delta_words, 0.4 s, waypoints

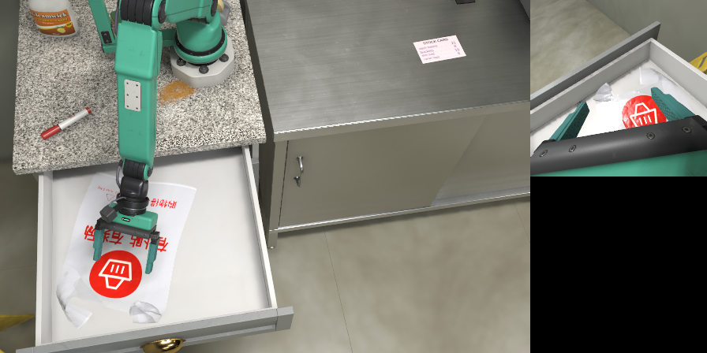R -287 1228 449, -18 67 -72, -97 -1 24, 110. Camera 1374, 2 88 48, 100 -2 0

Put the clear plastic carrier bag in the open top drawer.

R right 7 up 90 away 21 tipaway 1 open 1
